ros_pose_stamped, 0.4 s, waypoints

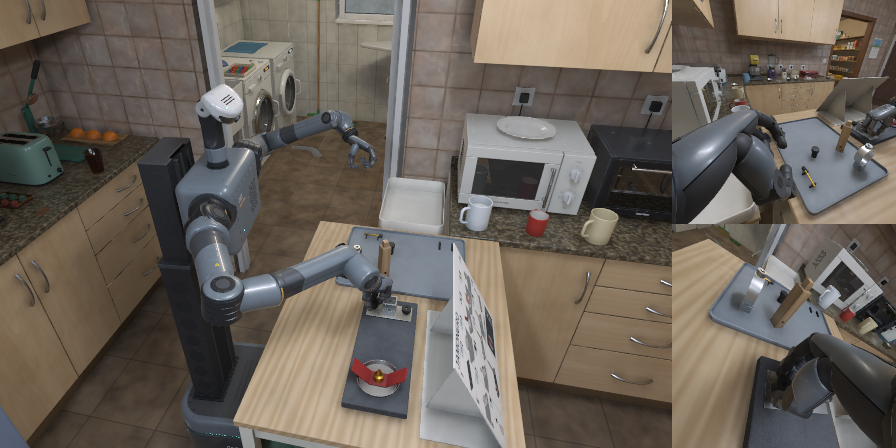R 540 -195 56, -1 0 -100, 46 89 -1, 21, tips 17 28 123, 25 65 124, 6 67 124, -13 41 66. L 463 324 222, -1 -66 -75, -98 17 -13, 12, tips 17 -26 108, 26 -66 109, 6 -44 74, -13 -40 66. Base. Camera 551 -1178 1005, -10 82 -56, 99 12 0
right_pose: {position: {x: 0.5404, y: -0.1951, z: 0.0557}, orientation: {x: -0.235, y: -0.972, z: 0.003, w: 0.005}}
right_gripper: {position: 0.0215}
right_thumb: {thumb_x: 0.0166, thumb_y: 0.0278, thumb_z: 0.1233}
right_index: {index_x: 0.0251, index_y: 0.0649, index_z: 0.1244}
right_middle: {middle_x: 0.0056, middle_y: 0.0666, middle_z: 0.1244}
right_ring: {ring_x: -0.0132, ring_y: 0.0406, ring_z: 0.0658}
left_pose: {position: {x: 0.4634, y: 0.3244, z: 0.2220}, orientation: {x: 0.585, y: -0.731, z: 0.270, w: 0.224}}
left_gripper: {position: 0.0125}
left_thumb: {thumb_x: 0.0174, thumb_y: -0.0261, thumb_z: 0.1081}
left_index: {index_x: 0.0257, index_y: -0.0661, index_z: 0.1089}
left_middle: {middle_x: 0.0056, middle_y: -0.0441, middle_z: 0.0744}
left_ring: {ring_x: -0.0131, ring_y: -0.0404, ring_z: 0.0663}
base: {forward: 0.0000, left: 0.0000, turn_left: 0.000}

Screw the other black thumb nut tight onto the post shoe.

right_pose: {position: {x: 0.5393, y: -0.1965, z: 0.0557}, orientation: {x: -0.031, y: -1.000, z: 0.002, w: 0.003}}
right_gripper: {position: 0.0291}
right_thumb: {thumb_x: 0.0170, thumb_y: 0.0232, thumb_z: 0.1237}
right_index: {index_x: 0.0252, index_y: 0.0675, index_z: 0.1244}
right_middle: {middle_x: 0.0056, middle_y: 0.0706, middle_z: 0.1244}
right_ring: {ring_x: -0.0132, ring_y: 0.0406, ring_z: 0.0663}
left_pose: {position: {x: 0.4636, y: 0.3240, z: 0.2221}, orientation: {x: 0.585, y: -0.731, z: 0.270, w: 0.224}}
left_gripper: {position: 0.0123}
left_thumb: {thumb_x: 0.0174, thumb_y: -0.0262, thumb_z: 0.1081}
left_index: {index_x: 0.0253, index_y: -0.0662, index_z: 0.1088}
left_middle: {middle_x: 0.0056, middle_y: -0.0441, middle_z: 0.0746}
left_ring: {ring_x: -0.0133, ring_y: -0.0400, ring_z: 0.0658}
